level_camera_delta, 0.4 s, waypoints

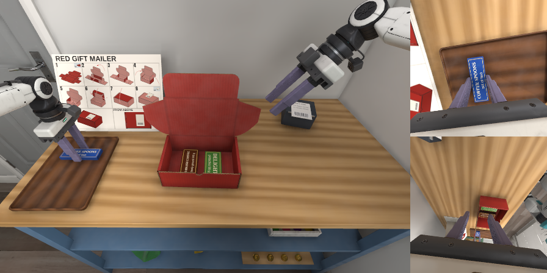R 200 302 451, -56 83 4, -5 1 -100, 55. L -453 501 434, 0 100 -1, -1 -1 -100, 43. Base. Head 0 44. Camera 1371, 0 69 72, 100 0 0

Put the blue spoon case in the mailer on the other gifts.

L515468498500500500496 B500500500
